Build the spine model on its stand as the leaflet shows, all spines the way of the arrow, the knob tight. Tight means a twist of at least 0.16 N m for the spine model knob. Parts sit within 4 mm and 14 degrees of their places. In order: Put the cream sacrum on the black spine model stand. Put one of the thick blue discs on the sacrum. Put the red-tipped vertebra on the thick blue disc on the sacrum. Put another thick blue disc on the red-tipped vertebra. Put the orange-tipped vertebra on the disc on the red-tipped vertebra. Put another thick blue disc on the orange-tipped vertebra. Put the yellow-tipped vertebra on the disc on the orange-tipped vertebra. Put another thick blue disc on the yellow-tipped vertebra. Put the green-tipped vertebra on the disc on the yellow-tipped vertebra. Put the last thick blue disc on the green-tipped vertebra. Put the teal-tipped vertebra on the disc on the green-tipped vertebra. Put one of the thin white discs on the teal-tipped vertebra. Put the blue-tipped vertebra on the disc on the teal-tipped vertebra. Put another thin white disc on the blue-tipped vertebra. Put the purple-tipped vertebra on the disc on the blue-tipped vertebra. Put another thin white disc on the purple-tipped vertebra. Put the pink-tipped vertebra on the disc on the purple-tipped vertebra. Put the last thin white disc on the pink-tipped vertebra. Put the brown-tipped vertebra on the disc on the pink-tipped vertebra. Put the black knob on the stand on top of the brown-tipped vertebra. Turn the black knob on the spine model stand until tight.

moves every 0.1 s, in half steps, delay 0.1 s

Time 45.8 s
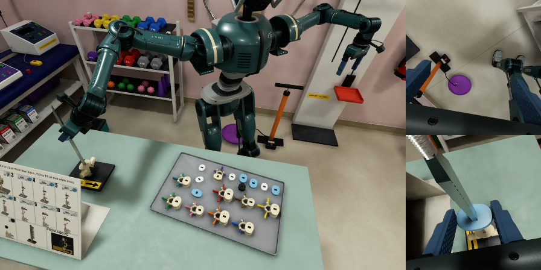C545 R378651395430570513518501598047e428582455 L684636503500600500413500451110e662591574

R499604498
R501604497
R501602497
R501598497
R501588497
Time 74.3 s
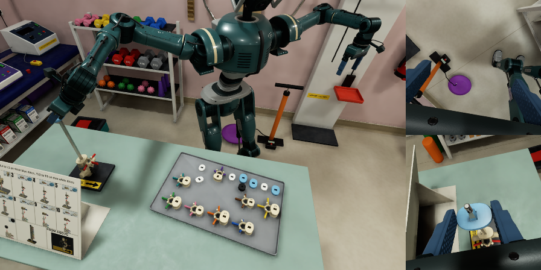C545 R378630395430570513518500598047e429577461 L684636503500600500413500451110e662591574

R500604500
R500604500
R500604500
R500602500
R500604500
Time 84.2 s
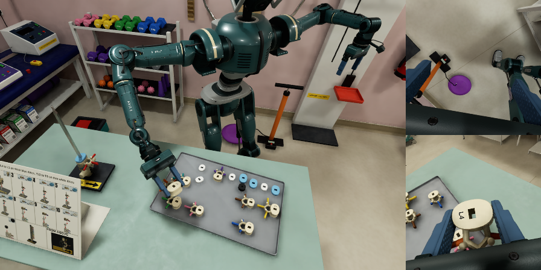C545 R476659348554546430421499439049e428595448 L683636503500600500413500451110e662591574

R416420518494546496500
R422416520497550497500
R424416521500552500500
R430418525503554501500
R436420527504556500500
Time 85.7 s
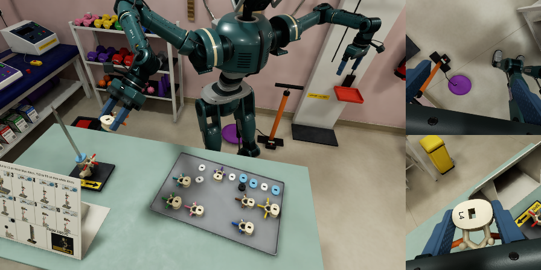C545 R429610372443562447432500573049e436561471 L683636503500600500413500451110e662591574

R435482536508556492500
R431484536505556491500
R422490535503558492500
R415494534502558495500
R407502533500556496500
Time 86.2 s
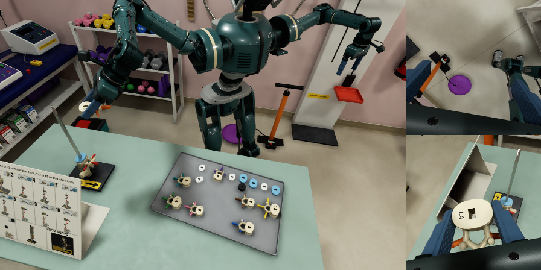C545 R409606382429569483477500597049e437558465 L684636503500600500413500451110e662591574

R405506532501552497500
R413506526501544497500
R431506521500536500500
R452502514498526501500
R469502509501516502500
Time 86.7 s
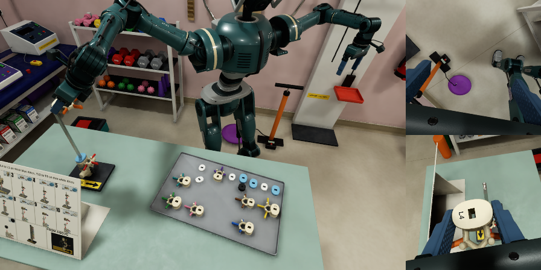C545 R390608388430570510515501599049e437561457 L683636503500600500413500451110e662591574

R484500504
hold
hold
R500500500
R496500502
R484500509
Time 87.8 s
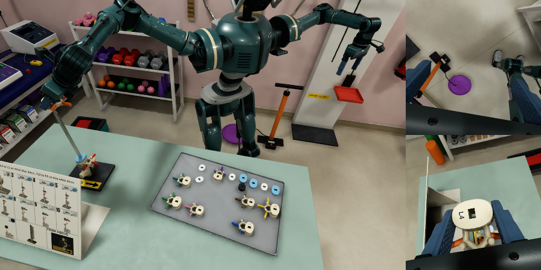C545 R380608394430570512518500598049e436562460 L683636503500600500413500451110e662591574

R495512504
R498512501
R500516500
R500518500
R502522499
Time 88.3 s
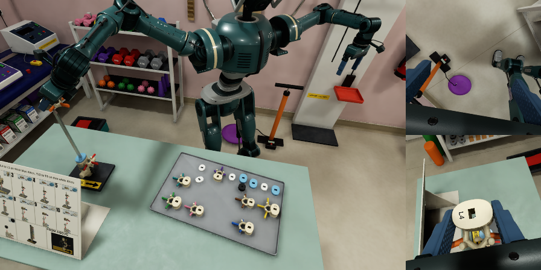C545 R378612395430570513518500598049e435563460 L683636503500600500413500451110e662591574

R502524499
R500526500
R500528500
R500536500
R500546500
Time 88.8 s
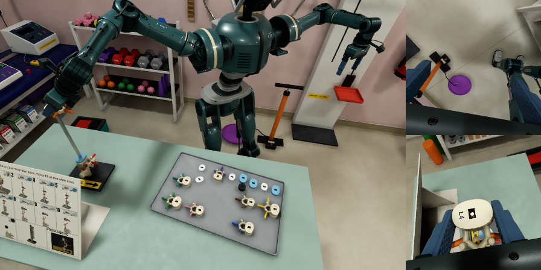C545 R378619395430570513518500598049e434565459 L683636503500600500413500451110e662591574

R500566500
R500586500
R500596500
R500598500
R500598500
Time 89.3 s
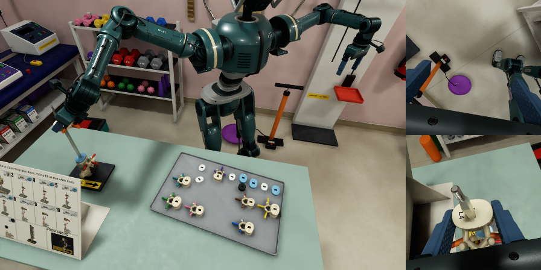C545 R378639395430570513518500598049e432572454 L683636503500600500413500451110e662591574

R501596502
R501596502
R502594499499500498500
R502590499
R501582502
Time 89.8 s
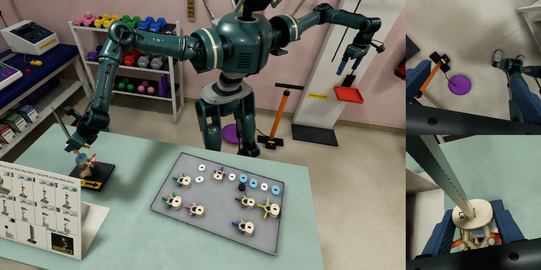C545 R378665395430570513518500598049e431583445 L683636503500600500413500451110e662591574

R501560502
R500536500
R500516500
hold
hold
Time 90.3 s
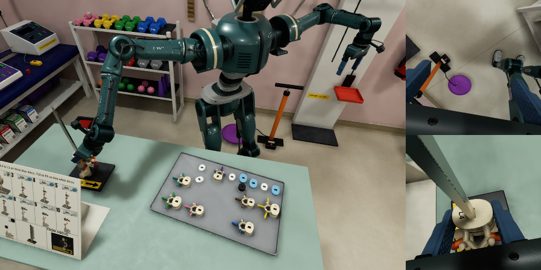C545 R378676395430570513518501598049e431587442 L684636503500600500413500451110e662591574

R500502500500500500514
hold
hold
hold
R503496501
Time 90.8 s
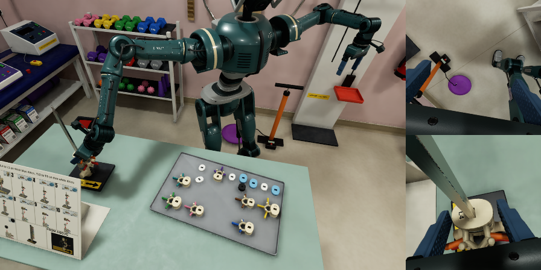C545 R378676395430570513518501598063e431587442 L683636503500600500413500451110e662591574

R511484500
R522468500
R536448498500502500500
R546432496501502502493
R546422496501502502500e498468531
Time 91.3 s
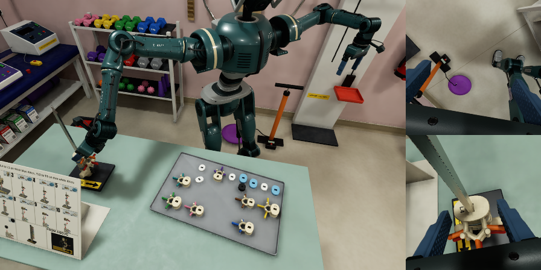C545 R384668395430570513519501598063e431581446 L683636503500600500413500451110e662591574

R542420497
R535416496500502500496
R533412495
R530412494
R528412495
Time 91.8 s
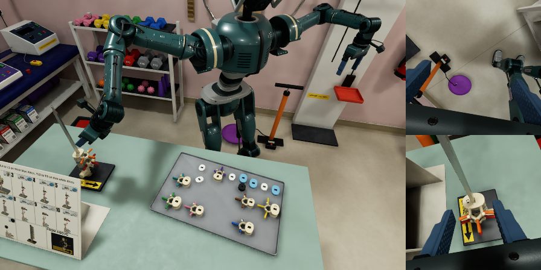C545 R394646393430570514520501598052e432573453 L683636503500600500413500451110e662591574

R527412493
R528414495
R526414495
R526418495
R520436496
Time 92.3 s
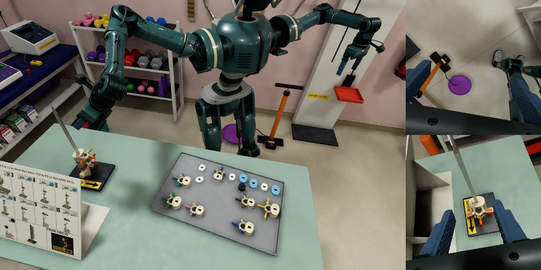C545 R401623392430570514520501598052e434567457 L683636503500600500413500451110e662591574

R514456496
R506478498
R502492499
hold
hold
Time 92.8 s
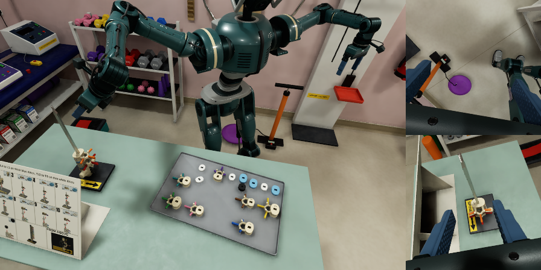C545 R404615391430570514520500598052e434565457 L683636503500600500413500451110e662591574

hold
R502506499
R504516498501500497500e494514496
R507532497501502493500e490524491
R513548495502502490500e489528485
R521564493503502488500e490532481
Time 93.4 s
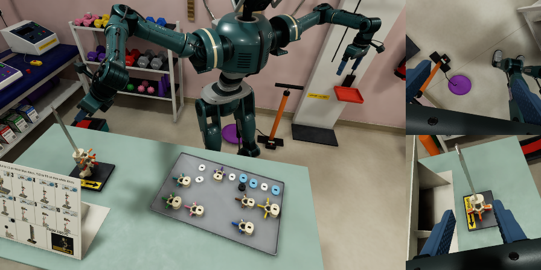C545 R406621391433573515521499598052e433569456 L683636503500600500413500451110e662591574

R531578491505502485500e488542477
R541590489505504485500e489552468
R552602489506502482500e491558463
R566610487507500482500e495564457
R581614485509500481500e500568450
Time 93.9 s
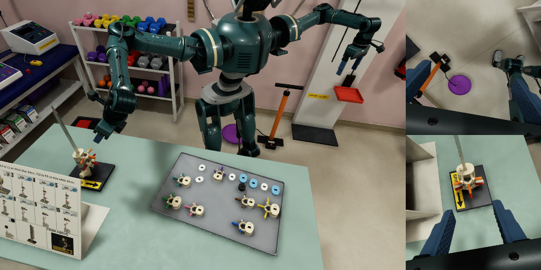C545 R417645388444581520522491597052e430583447 L683636503500600500413500451110e662591574

R596614485511498480500e508572442
R609610486511496480500e515574439
R623606487510494483500e526572433
R636600488511492485500
R645590493512490486500
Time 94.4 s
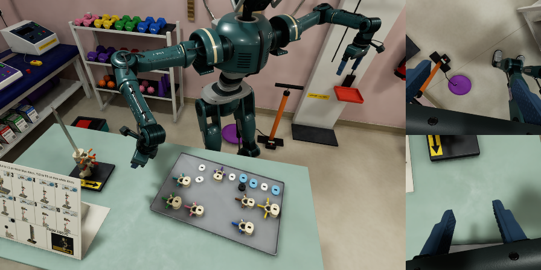C545 R447674384457586527516478596052e435602430 L683636503500600500413500451110e662591574

R649576498511488489500e560560422
R652564501508484492500e570550425
R653548502505482496500e581538424
R650540510504480500500e588534430
R641526510499480503500e596522433
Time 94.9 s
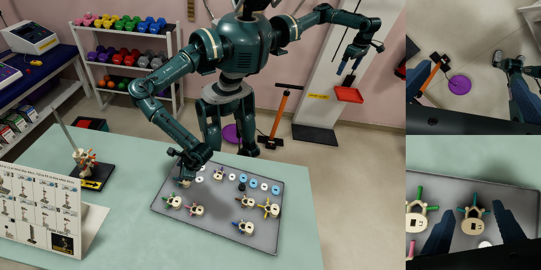C545 R487690384457586527500470596052e455615411 L683636503500600500413500451110e662591574

R632518514496478506500e601514440
R623508513494478507500e603498446
R612500513491478508500e604490454
R597494513487478510500e602486463
R585490512486478513500e597480472
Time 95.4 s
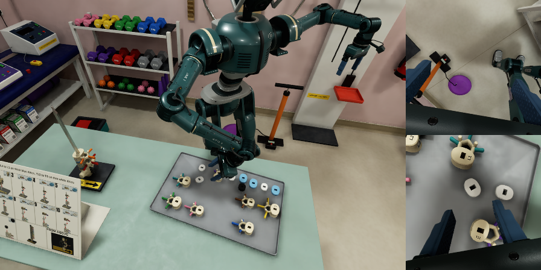C545 R518692387446584511483476596052e482615397 L684636503500600500413500451110e662591574

R576486509483480511500e595476479
R565484505481482512500e588472487
R555482503481484510500e579472492
R548482501482486510500e573472497
R539482501482488510500e565470501
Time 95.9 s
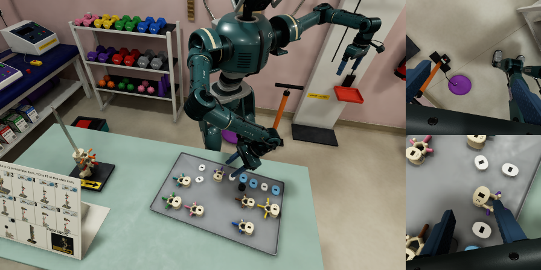C545 R535688388438577489470489595052e504608393 L683636503500600500413500451110e662591574

R532482498483488507500e558474504
R525484498485490506500e544480505 Le500500500
R521486498489494505500e535486505
R514492498491496504500e523490503
R510494498494496502500e514490503
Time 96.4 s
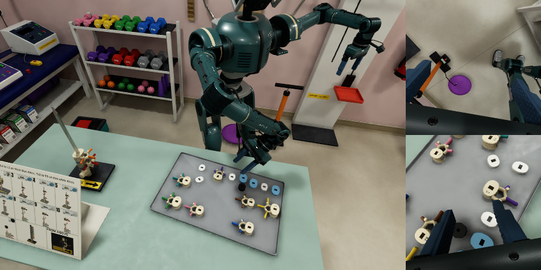C545 R542684388435572475463499593052e516603394 L684636503500600500413500451110e662591574

Re507494501
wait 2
R500500500
hold
R503510501
R510526504
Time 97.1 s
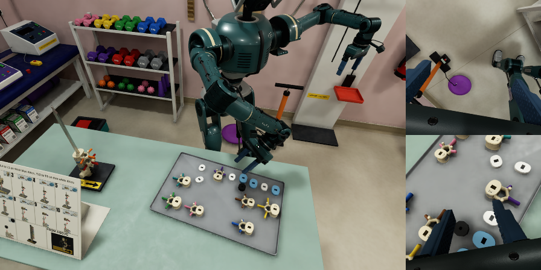C545 R542684388435571473462500592052e517603395 L683636503500600500413500451110e662591574

R518544507
R526562511
R526568511
R524564510
R516554506499500498500
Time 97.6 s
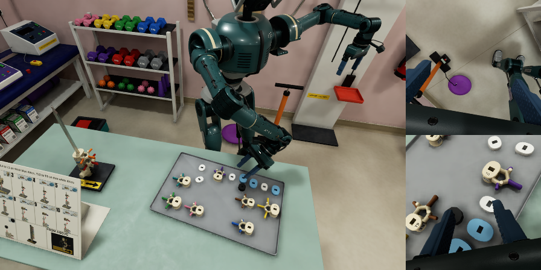C545 R548698390434571473462500593052e525614398 L684636503500600500413500451110e662591574

R506542504
R500534500
R502530499e512516508
R500522500
hold
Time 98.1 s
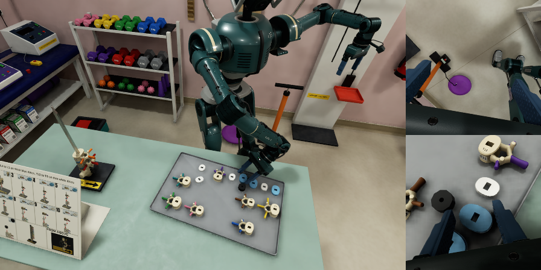C545 R549708390435571473462500593052e528620400 L683636503500600500413500451110e662591574

hold
R500500500500500500495
hold
R501500502500500500495
hold
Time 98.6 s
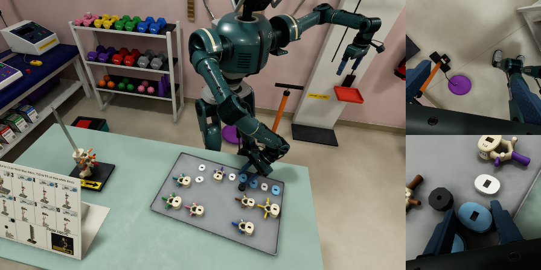C545 R549709390435571473462500593044e528620400 L684636503500600500413500451110e662591574

R500500500500500500495
hold
R500500500500500500495
R500488500
R500472500
R502456499
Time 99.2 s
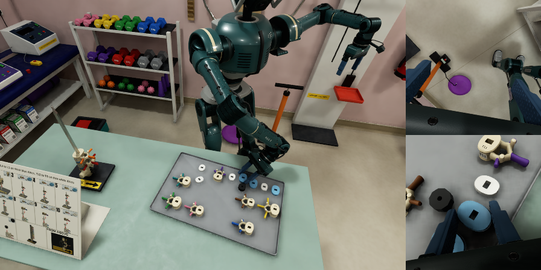C545 R549706390435571473462500592043e528618400 L684636503500600500413500451110e662591574

R500446500
R499444498
R500454500
R500470500
R500486500
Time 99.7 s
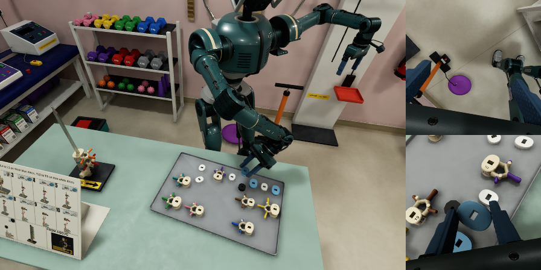C545 R549694390435571473462500593043e525611397 L683636503500600500413500451110e662591574

hold
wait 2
R497500499
R493500494500502500500
R486498487
R480496478
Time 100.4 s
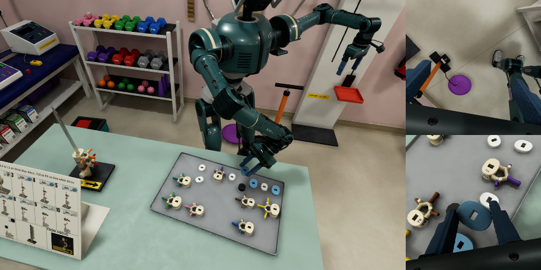C545 R548693389435571474463500593043e523610397 L684636503500600500413500451110e662591574

R473494472500502500500e468502492
R464492467e461504490
R456490462500502500500e448504490
R450486458500502500500e441502490
R443484452e431502492
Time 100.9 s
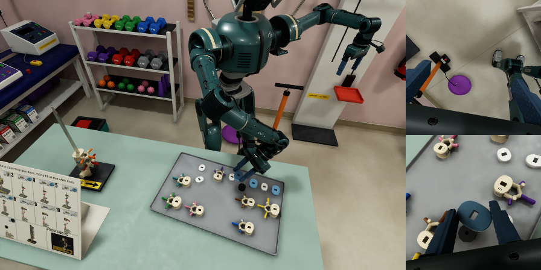C545 R538691380434571475465500594043e511610394 L683636503500600500413500451110e662591574

R434480447498502501500e426496494
R427476446e423496498
R419472447e410494503
R411470449500498500500e408498509
R405466449e400494516
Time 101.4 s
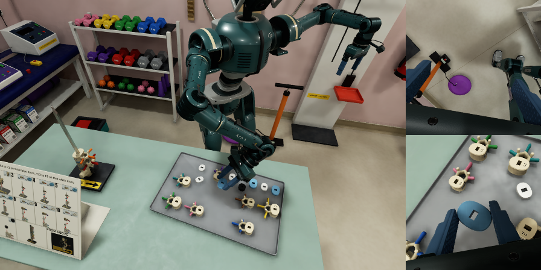C545 R517684366434571475465500594043e489610395 L684636503500600500413500451110e662591574

R399462452501496502500e402498524
R393458456e399494532
R386456461498496501500e398492541
R381452466498494501500e396494551
R378448474500494500500e402486557
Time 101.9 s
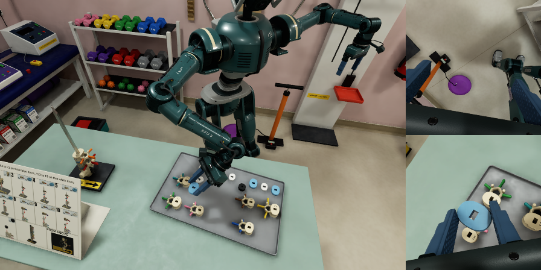C545 R488673356435571473462500592043e462608404 L684636503500600500413500451110e662591574

R375446481500496500500e406488566
R373440488500496500500e410486575
R371438498500496500500e417484581
R371436507498494501500
R372434515
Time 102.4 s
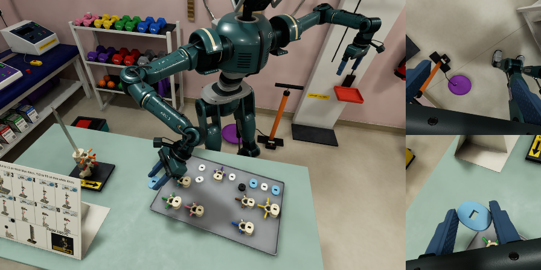C545 R454657354436571470457500591043e439604424 L683636503500600500413500451110e662592574

R375432523501496502500
R381434531e452472592 Le500500500
R384432538500498500500e459470593
R389430545498498501500e468468594
R395432549e475476591
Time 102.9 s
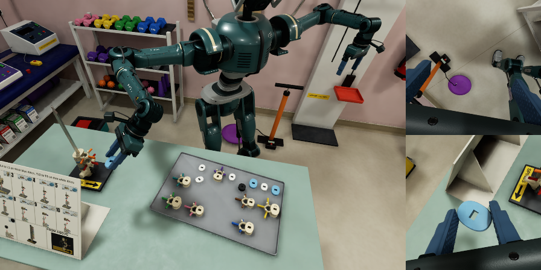C545 R423639363437571468455500589043e427597449 L683636503500600500413500451110e662592574

R402432555501498502500
R409434558
R415436562
R423436563500502500500
R431440562e500496561
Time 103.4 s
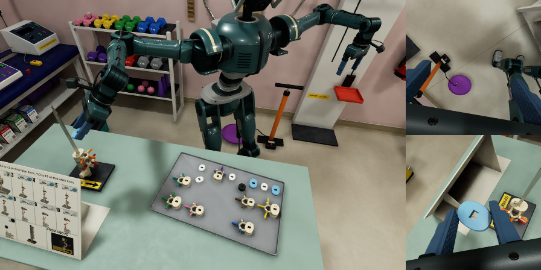C545 R399622379437571468454500589043e425592471 L683636503500600500413500451110e662592574

R442446557e501502554
R451454553500502500500
R461460547
R470470537
R480478526
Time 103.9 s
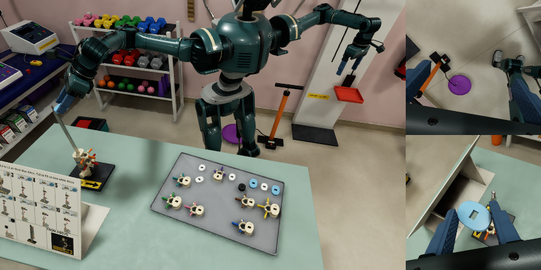C545 R387610392437571468455500589043e425591482 L684636503500600500413500451110e662591574

R490488513
hold
hold
R485502500500498500500
R470502502500492500500
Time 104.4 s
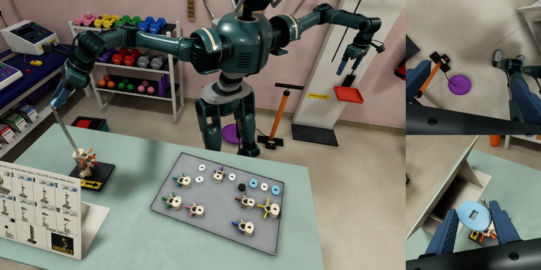C545 R385609394437571468455500589043e426591483 L684636503500600500413500451110e662591574

R461502501500490500500
R465504500500490500500
R478508499
R491512499
R500512500
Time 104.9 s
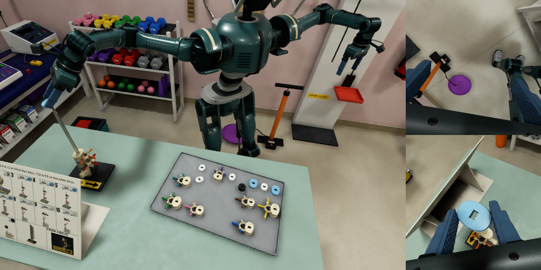C545 R378610394439571464449500586043e426592484 L683636503500600500413500451110e662591574

R502512499
R500516500e499516503
R500522500e499516503
R502526499e500508506
R500526500e500508506
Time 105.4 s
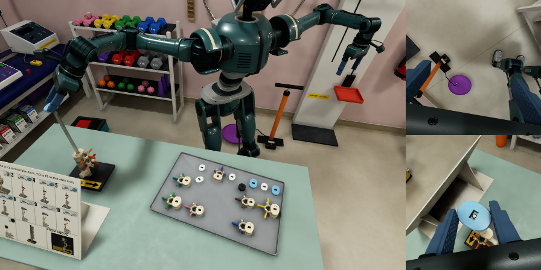C545 R378615394439571464449500586043e426595485 L683636503500600500413500451110e662592574

R500526500e500508506
R500530500
R501546502
R500564500
R498582501e501524513
